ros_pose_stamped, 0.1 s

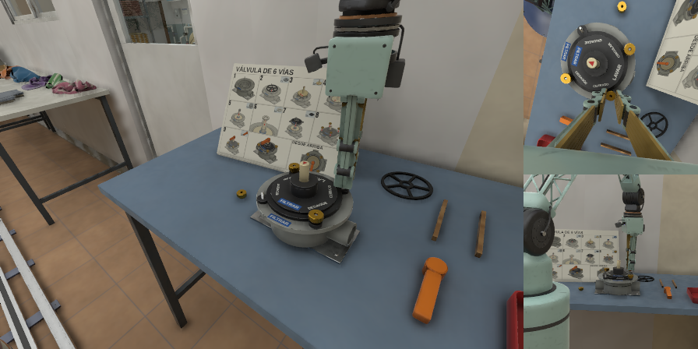R 699 -345 128, 0 0 -100, 97 24 0, 22. Base. Camera 276 -490 406, 64 55 -54, 62 -78 -6
pose: {position: {x: 0.6990, y: -0.3445, z: 0.1278}, orientation: {x: 0.618, y: 0.786, z: -0.002, w: 0.000}}
gripper: {position: 0.0219}
base: {forward: 0.0000, left: 0.0000, turn_left: 0.000}

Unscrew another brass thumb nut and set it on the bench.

pose: {position: {x: 0.6988, y: -0.3444, z: 0.1286}, orientation: {x: 0.475, y: 0.880, z: -0.002, w: 0.001}}
gripper: {position: 0.0118}
base: {forward: 0.0000, left: 0.0001, turn_left: 0.000}
